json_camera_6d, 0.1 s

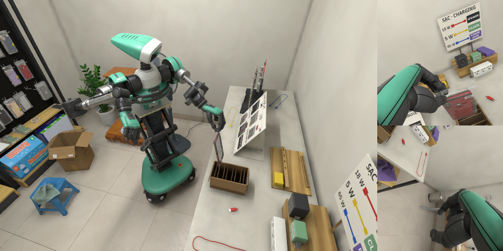R -268 72 898, -25 92 29, 75 38 -54, 19, tips 15 23 124, 15 71 126, 6 43 74, -10 40 66, -21 39 59. L 142 19 958, 20 95 25, -90 8 42, 0, tips 14 -41 124, 24 -53 125, 6 -54 125, -10 -42 56, -22 -41 51. Base. Camera 1828, -5 -77 -63
{"right": {"position": [-0.268, 0.072, 0.898], "rotation": [0.605, -0.085, 0.791, 0.755, 0.376, -0.537], "gripper": 0.019, "thumb": [0.015, 0.023, 0.124], "index": [0.015, 0.071, 0.126], "middle": [0.006, 0.043, 0.074], "ring": [-0.010, 0.040, 0.066], "little": [-0.021, 0.039, 0.059]}, "left": {"position": [0.142, 0.019, 0.958], "rotation": [-0.374, 0.315, -0.872, -0.905, 0.082, 0.418], "gripper": 0.000, "thumb": [0.014, -0.041, 0.124], "index": [0.024, -0.053, 0.125], "middle": [0.006, -0.054, 0.125], "ring": [-0.010, -0.042, 0.056], "little": [-0.022, -0.041, 0.051]}, "base": [0.000, 0.000, 0.000]}

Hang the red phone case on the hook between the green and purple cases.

{"right": {"position": [-0.267, 0.071, 0.899], "rotation": [0.605, -0.083, 0.792, 0.755, 0.377, -0.537], "gripper": 0.019, "thumb": [0.015, 0.023, 0.124], "index": [0.015, 0.071, 0.126], "middle": [0.006, 0.044, 0.074], "ring": [-0.010, 0.041, 0.065], "little": [-0.021, 0.039, 0.059]}, "left": {"position": [0.171, -0.014, 0.997], "rotation": [-0.377, 0.312, -0.872, -0.908, 0.063, 0.414], "gripper": 0.000, "thumb": [0.016, -0.054, 0.119], "index": [0.022, -0.046, 0.123], "middle": [0.006, -0.050, 0.123], "ring": [-0.011, -0.042, 0.057], "little": [-0.021, -0.041, 0.052]}, "base": [0.000, 0.000, 0.000]}
